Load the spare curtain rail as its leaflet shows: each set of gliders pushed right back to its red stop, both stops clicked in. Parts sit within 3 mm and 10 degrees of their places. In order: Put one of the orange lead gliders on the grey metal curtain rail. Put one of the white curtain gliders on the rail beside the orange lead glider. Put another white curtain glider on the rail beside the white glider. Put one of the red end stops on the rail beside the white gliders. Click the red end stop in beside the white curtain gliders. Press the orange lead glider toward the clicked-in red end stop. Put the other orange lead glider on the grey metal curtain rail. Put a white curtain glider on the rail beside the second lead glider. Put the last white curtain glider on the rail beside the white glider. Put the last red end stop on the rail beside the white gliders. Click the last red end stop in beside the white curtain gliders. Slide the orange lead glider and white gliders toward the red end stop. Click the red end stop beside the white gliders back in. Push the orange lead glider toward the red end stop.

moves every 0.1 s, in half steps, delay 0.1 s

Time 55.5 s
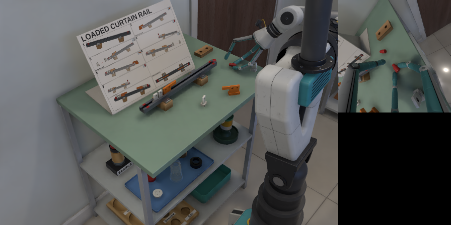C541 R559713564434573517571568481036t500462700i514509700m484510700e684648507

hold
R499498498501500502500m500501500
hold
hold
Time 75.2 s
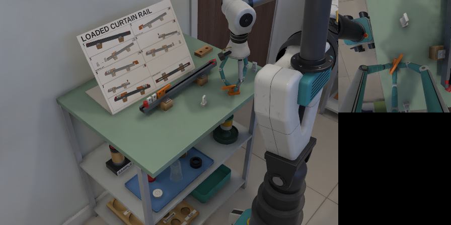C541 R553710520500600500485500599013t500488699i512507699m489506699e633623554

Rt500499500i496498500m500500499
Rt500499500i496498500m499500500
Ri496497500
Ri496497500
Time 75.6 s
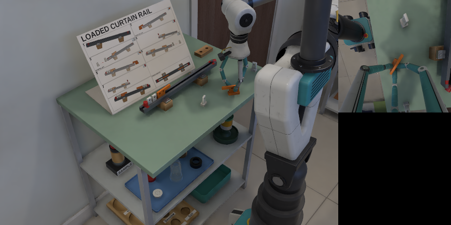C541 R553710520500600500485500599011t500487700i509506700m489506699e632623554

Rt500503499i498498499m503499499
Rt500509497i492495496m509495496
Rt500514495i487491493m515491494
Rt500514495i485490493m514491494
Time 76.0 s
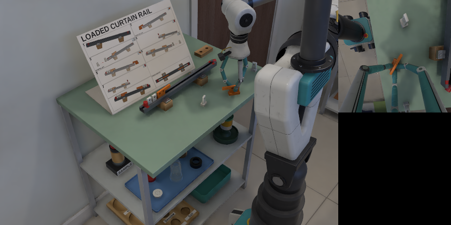C541 R553710520500600500485500599005t500489699i505505699m493505698e632623554

Rt500514495i487489493m511491495
R499484502500498500500
R497462511500496500500i488489494
R493438533500488500500
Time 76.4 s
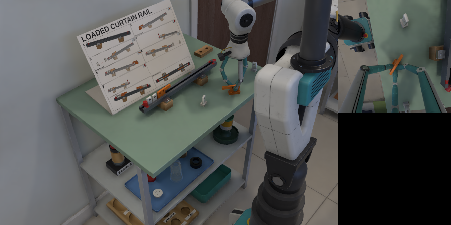C541 R553709520500600500484500599003t500490699i504504698m495504698e633623554

R490422561498476499500
R484420592498464499500i489488494m510491496
R479432618497454497500e514488492
R476452636497448497500e499488498
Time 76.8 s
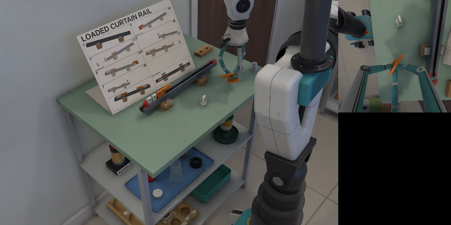C541 R551698531501600499471501596003t500489699i504504698m495504698e636621553

R474480644497444497500i489487494m509490495e487490504
R475504642497444497500e477494508
R477524633498446499500
R477534604500456500500
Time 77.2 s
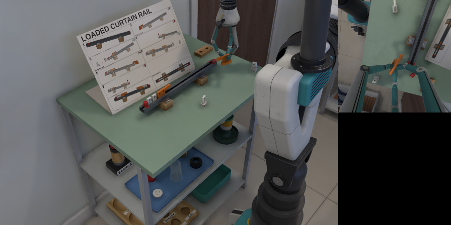C541 R547695554503600497444505583003t500489699i504504698m495504698e633620554

R476538563500468500500
R477532529
R484518509502490499500
R492506500i490487494m508490496
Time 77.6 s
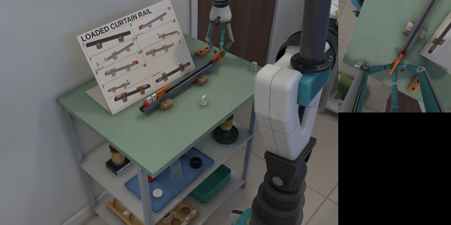C541 R543701565504600496430506572003t500489699i504504698m495504698e628620555

hold
hold
hold
hold
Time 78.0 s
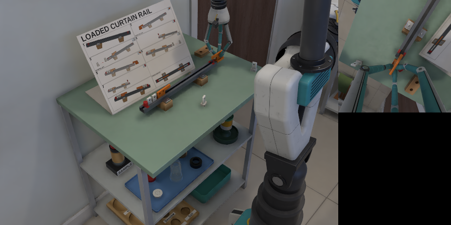C541 R543702565504600497429505571003t500489699i504504698m495504698e628620556

hold
Ri491486494m507490496
hold
R496498493498500501500
R490498488496502501500t500514495i486491493m513492494
R483498482
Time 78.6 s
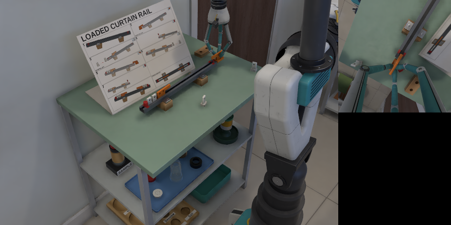C541 R542702564504600496429506571003t500489699i505504698m495504698e627620556

R477498475
R467498464
R455498452
R445498443
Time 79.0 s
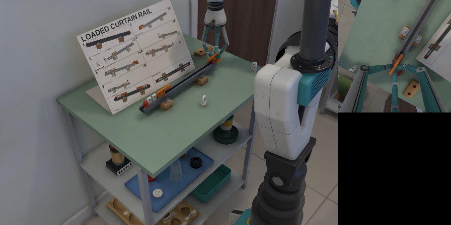C541 R538702560504600495430506571003t500489699i504504698m495504698e623619557

R438498434e437482511
R435498431
R433496430
R432496428
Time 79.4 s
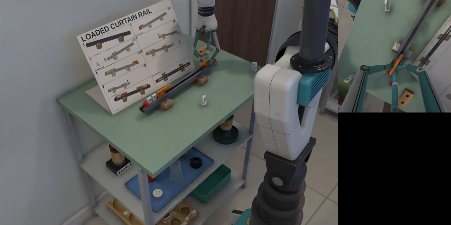C541 R527702549504600495430506571003t500489699i504504698m495504698e612616558

R432496428
R432498428e421486501
R433498430i487489493m512491494
R440498436
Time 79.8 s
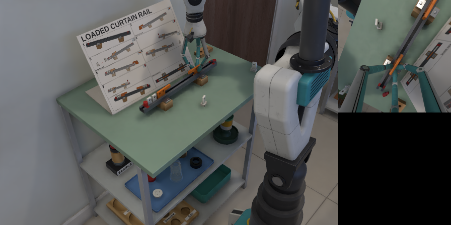C541 R516702538504600495430506571003t500489699i504504698m495504698e599613559

R449498446
R467496464
hold
hold
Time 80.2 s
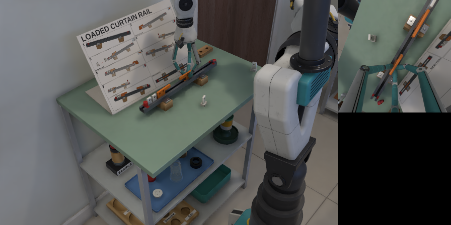C541 R509702531504600495430506571003t500489699i504504698m495504698e591612558

hold
hold
Rt500507498i493494497m506495497
R501496498t500500501i500500501m500500501
R501494498t500499500i501500500m499500500
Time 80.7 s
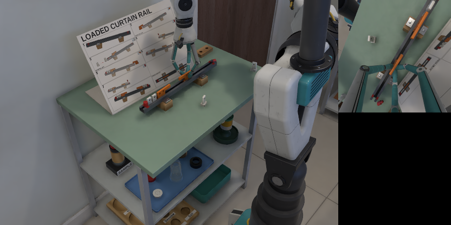C541 R509702531504600495430506571004t500488699i505505699m494504698e591612558

R501488498t500499500i501501500m499501500
R501468496499504498500t500498499i502501499m498501499
R503450489502512499500t500498499i502501499m498501499
R514448467504536499500t500491499i510505500m491504500
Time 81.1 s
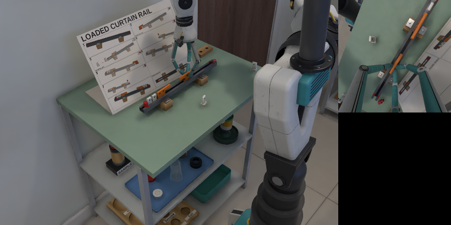C541 R509698531504600495431506573009t500486699i507506698m492506698e591611558

R526460443506564498500t500491500i513506501m488506501e515470494
R535476424506588498500m490505502e515470494
R537488417506598500500t500498501m494503501e515470494
R538498414506602500500e509472493
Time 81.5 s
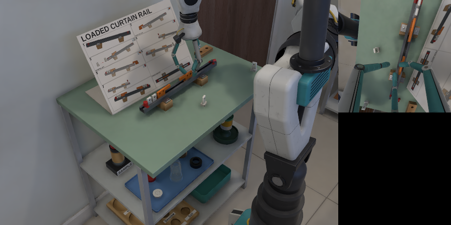C541 R514694521502600497466504594033t500477699i519512699m481512699e593606557

R538504414504604501500i501500500e502478493
R538516414504602501500e492482494
R536526419502596501500e488488495
R530536436502574501500e485496498
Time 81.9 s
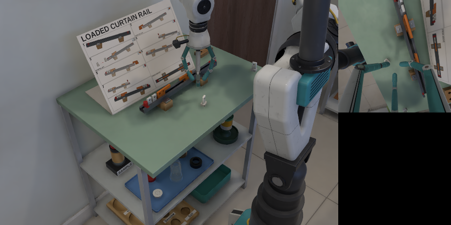C541 R520696508500600499522500598034t500477700i520512699m480512699e591602556

R521540455501552502500e487502499
R512530476500528500500e492508502
R505516488500514500500
hold
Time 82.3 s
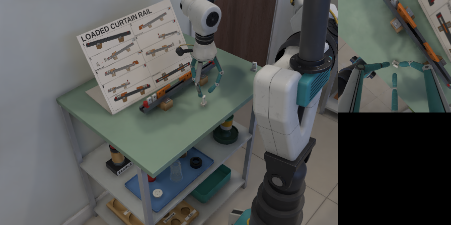C541 R522701503500600500543500590034t500477700i520512699m480512699e589602555

hold
hold
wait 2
R501518498t500505500i496498500m504498500
R501536498
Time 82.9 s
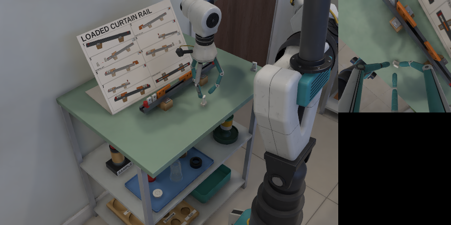C541 R522702503500600500544500590032t500478700i519511699m480512699e588602555

R501550498m504498500
R499548496t500504499i496497499m504497499
R499532496t500500499i500499500m501499500
Rt500499500
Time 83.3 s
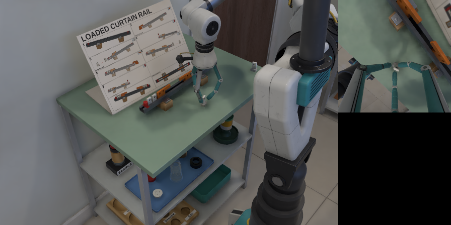C541 R523709503500600500544500590021t500484699i515508699m485509699e586606556

Ri501501501
R501500498
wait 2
Ri496498501m503498501
hold
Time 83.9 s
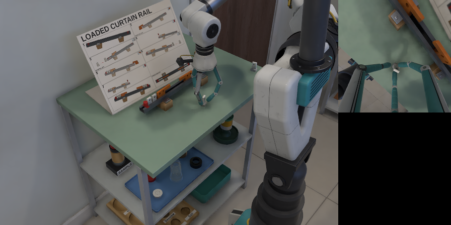C541 R523710503500600500544500590024t500481699i516509700m485509699e586606556

Ri495497500m504498501
Ri494496499m505497500
Rm505497499
hold
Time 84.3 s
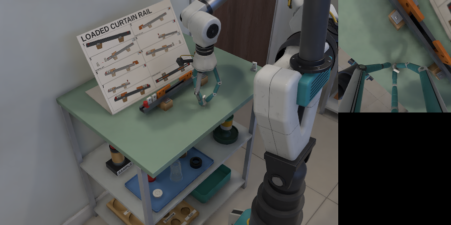C541 R523710503500600500544500590015t500481699i509505700m490506700e586606556

hold
Ri497500499m504498499
Ri496500499m506498499
Ri495500499m507498499
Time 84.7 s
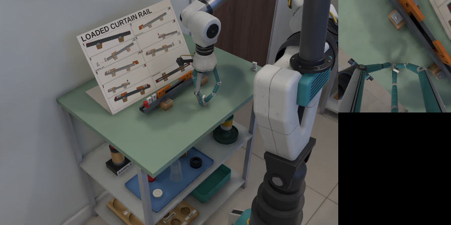C541 R523710503500600500544500590013t500481699i509504700m491504700e586606556

Ri494500498
Ri492500498m506499498
hold
hold
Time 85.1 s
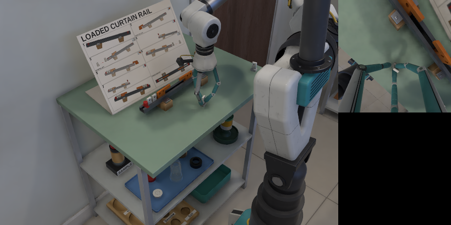C541 R523710503500600500544500590012t500481699i508505700m492504700e586606556

R502476508
R509452524500504500500
R520430557500508500500e588486502
R531422587500514500500e617494503
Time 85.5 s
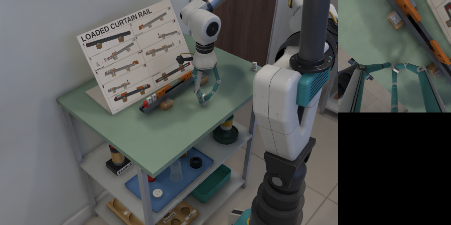C541 R523706505500600500545500589012t500481699i508505700m492504700e592605556

R540428613500518500500e635504500
R544440629500520500500e632520496
R547460638500522500500e625534494
R549476644502524499500e612538492
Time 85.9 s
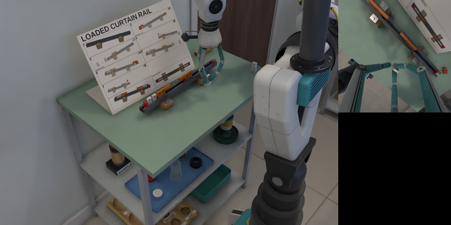C541 R529695524499600499553501585012t500481699i508505700m492504700e613606556

R552488648501524498500e597538490
R552498648501524498500e580544490
R547512638502522499500e564552492
R540526622502520499500
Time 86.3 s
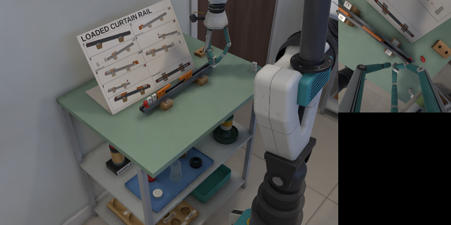C541 R537694548500600499564501577012t500481699i508505700m492504700e627613555

R523540583502514499500
R506542544502510499500
R496532514
hold
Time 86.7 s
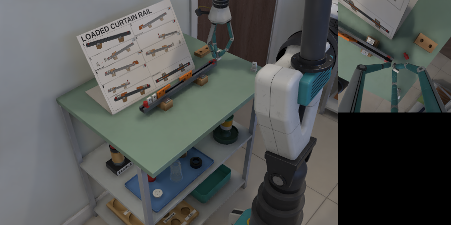C541 R541700561500600499570501571012t500481699i508505700m492504700e629618555

hold
R501498496502500499500
hold
hold
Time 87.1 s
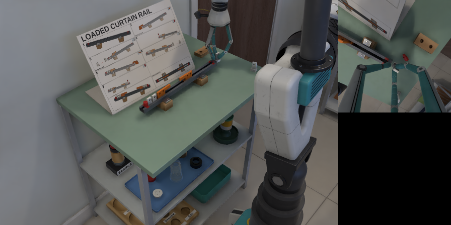C541 R541702562500600500571500571012t500481699i508505700m492504700e629618555

hold
hold
R496498493501488502500
R493498490502478501500
R489500482502478501500
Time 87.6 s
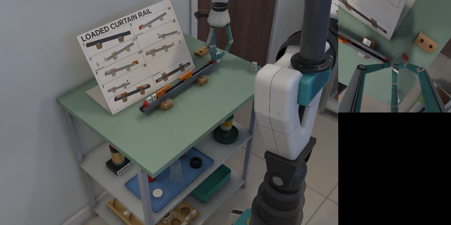C541 R540702561500600500568500573012t500481699i508505700m492504700e629618555

R483500478
R472500468
R461498459
R450498448
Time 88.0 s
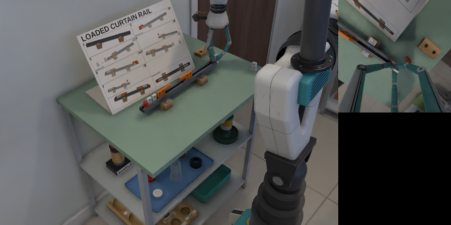C541 R537702558499600501562500578012t500481699i508505700m492504700e625617556

R442496440e441478510
R437496432e434476510
R437496432e427478508
R443498437e438484507
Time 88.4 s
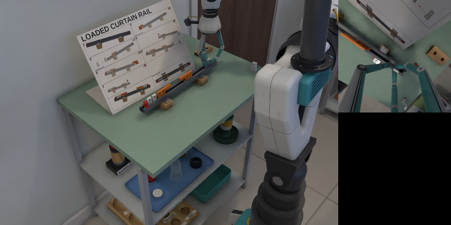C541 R528702549499600501562500578012t500481699i508505700m492504700e614613558

R452498449e447488504
R469498465
hold
hold
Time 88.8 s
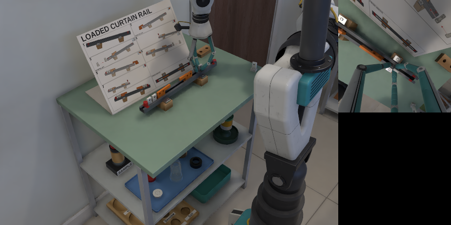C541 R521702541499600501562499578012t500481699i508505700m492504700e606611558

hold
hold
R499496498i500499500m501500500
Ri500500501m500500501
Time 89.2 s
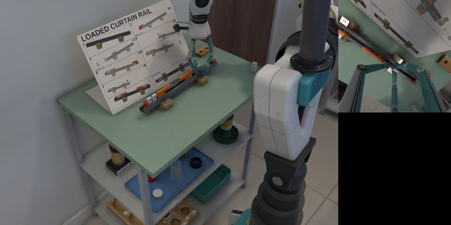C541 R520702541499600501562500578012t500481699i508505700m492504700e606611558

R499494498t500499500i501501500m499501500
R501488498t500498500i501501499m499501499
R503468497500502500500t500497500i502502499m498501499
R515448500500510500500t500496500m498502500
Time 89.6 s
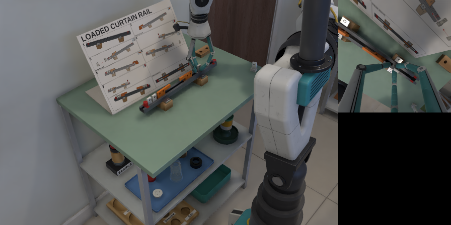C541 R520700541499600501563500578016t500479699i510506700m490505700e606610558

R546450510500534500500t500492500i510506500m490506500
R583464520500560500500t500495500m490506500
R614480530498584501500t500498500
R632490534498598501500t500503500e641544471
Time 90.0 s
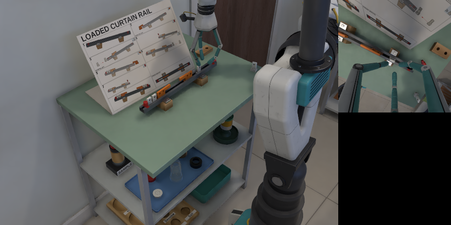C541 R531694544499600501581501559036t500473700i519512700m480511700e619612556

R639496536498604499500t500504500
R641498535499604498500
R641504535499604498500t500501500
R639512536499604498500
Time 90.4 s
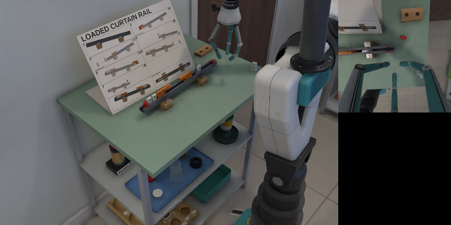C541 R553694550499600500600501504034t500477699i520512700m479511700e643622549

R632520534499598498500
R616526530499588496500
R589532521499566496500
R560534512499544498500
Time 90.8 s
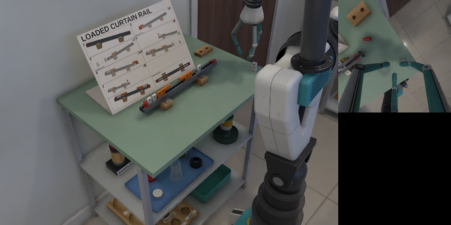C541 R573698556499600500589501455034t500477699i520512700m479511700e660636539

R531528506501524498500
R513514501
hold
hold
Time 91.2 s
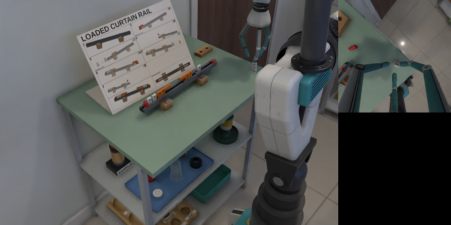C541 R577702557500600500584500446034t500477699i520512700m479511700e663639536

hold
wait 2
R501516498500498500500t500505500i496497500m505498500
R501534498498496501500t500504499i494496498m507497498
R501548498t500502500i498499500m503499500
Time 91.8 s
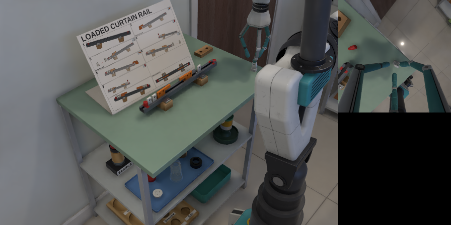C541 R577703557500600500584500446029t500479699i518511700m482511700e663639536

R501548498t500502499i498499499m503498499
R499532498t500507499i493496498m508495498
Rt500501500i499499500m502499500
R499504496t500504499i493496498m506496498
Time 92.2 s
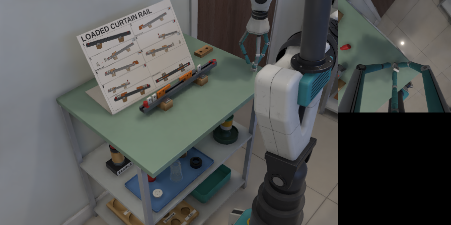C541 R577710557500600499585500447016t500485698i512507698m489507698e663639536

Rt500497501i504502502m495503501
Rt500498501
Rm494503502
Ri496498501m503498501
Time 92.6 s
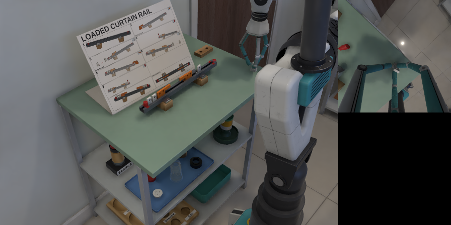C541 R577711557500600499585500447021t500482699i514508699m486508699e664639535

Ri496498501m503498501
Ri495497500m504498500
Ri496498499m505497500
Ri497498499
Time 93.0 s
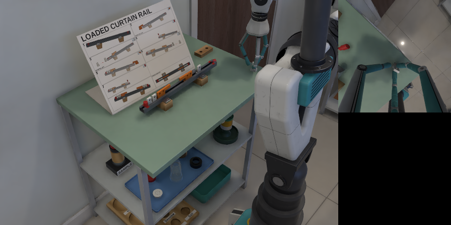C541 R577711557500600499585500447016t500482699i510506700m488507700e664639535

hold
Ri498499500m503499499
Ri496499500m504499499
Ri494498499m505499498
Rm505499498
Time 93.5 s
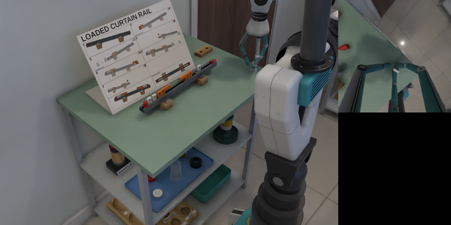C541 R577711557500600499585500447012t500482699i509504700m492504700e664639535

Ri493499498m506499498
Rm507499498
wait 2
R490480501500488500500
R476466503500472500500
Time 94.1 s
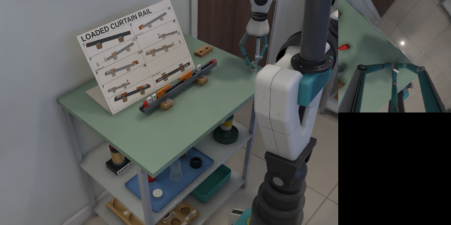C541 R577710557500600499585500448011t500482699i508504700m492504700e663639536

R450460508500444500500
R429466512502422499500
R413472516502406499500
R407476518501398502500
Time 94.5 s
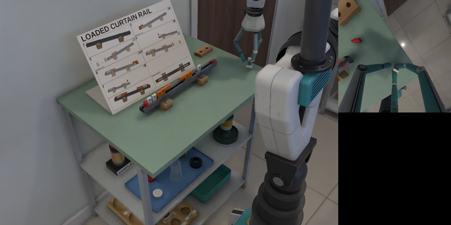C541 R569705558500600499597500476011t500482699i508504700m492504700e655632543

R407478516501396502500e416446550
R407478516501396502500e416448542
R409478515501396502500e415450536
R412482512501402502500e415458532
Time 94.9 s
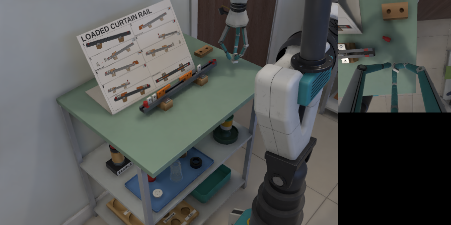C541 R554702562500600500594500533011t500482699i508504700m492504699e640623551

R424492503501424502500
R440500492501448502500
R463504487
R483502490501488502500
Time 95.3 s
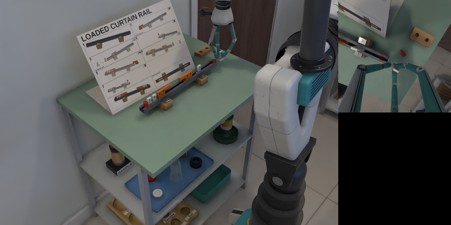C541 R542701562500600499573500569011t500482699i508504700m492504699e630618555

hold
hold
hold
hold
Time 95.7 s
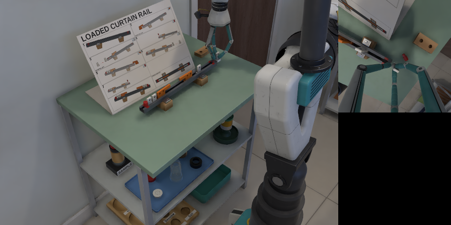C541 R541702562500600499571501571011t500482699i508504700m492504699e629618555

hold
R497498490505498503500
R493500483508496506500
R487500477508496506500
R480500472505498505500
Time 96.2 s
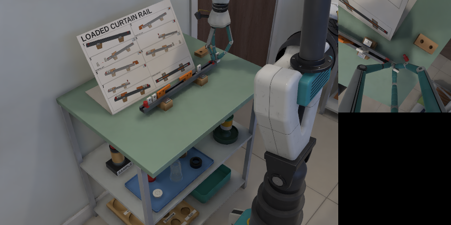C541 R540702560497600502570500572011t500482699i508504700m492504699e630619555

R467500464
R456500454
R452498449
R453496451e453480509
